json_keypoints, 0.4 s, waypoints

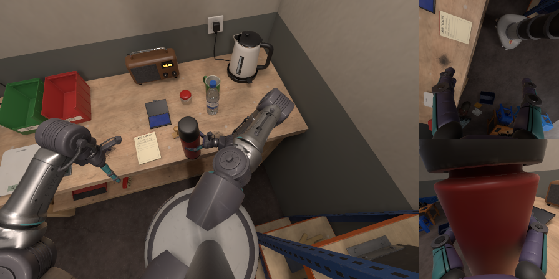R 227 -260 1006, 92 40 0, 40 -92 0, 63, tips 0 -36 96, 8 38 97, -8 38 97. L 312 -37 1173, 0 0 -100, -88 48 0, 83, tips 0 50 96, 8 -49 97, -8 -49 97. Camera 11 -53 1643, 21 -36 -91, -86 -50 0
{"right": {"points": [116.5, -307.9, 1006.0, 209.9, -221.8, 1005.6, 243.1, -298.0, 1005.7], "thumb": [0.0, -36.2, 96.0], "index": [7.6, 38.1, 96.9], "middle": [-7.6, 38.2, 96.9]}, "left": {"points": [312.2, -37.7, 1293.4, 266.7, -12.6, 1173.6, 357.3, -61.9, 1173.3], "thumb": [0.0, 50.0, 96.0], "index": [7.6, -49.3, 96.7], "middle": [-7.6, -49.3, 96.7]}}

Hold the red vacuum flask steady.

{"right": {"points": [207.7, -209.4, 1005.2, 267.4, -99.9, 1005.3, 316.0, -147.6, 1005.3], "thumb": [0.0, 4.6, 84.2], "index": [7.6, 0.6, 90.0], "middle": [-7.6, 0.7, 90.0]}, "left": {"points": [320.2, -56.9, 1288.4, 291.7, -13.2, 1168.7, 348.4, -99.4, 1168.2]}}
